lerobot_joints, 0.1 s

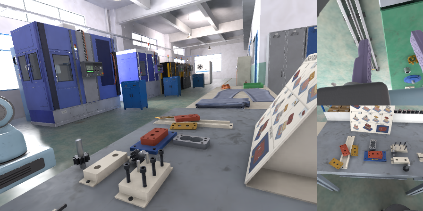R joints 11 -27 -93 102 -56 93 -126, -196 -321 294, 0 0 -100, 0 -100 0, 47. Torso joints 500. Camera -171 -785 237, 87 46 -18, 45 -89 -8
{"j1.pos": 10.8, "j2.pos": -27.5, "j3.pos": -93.2, "j4.pos": 102.0, "j5.pos": -56.0, "j6.pos": 93.1, "j7.pos": -125.8, "grip.pos": 65, "t1.pos": 500.0}

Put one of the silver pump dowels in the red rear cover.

{"j1.pos": 4.9, "j2.pos": -27.9, "j3.pos": -94.6, "j4.pos": 104.3, "j5.pos": -55.3, "j6.pos": 89.7, "j7.pos": -118.6, "grip.pos": 20, "t1.pos": 500.0}
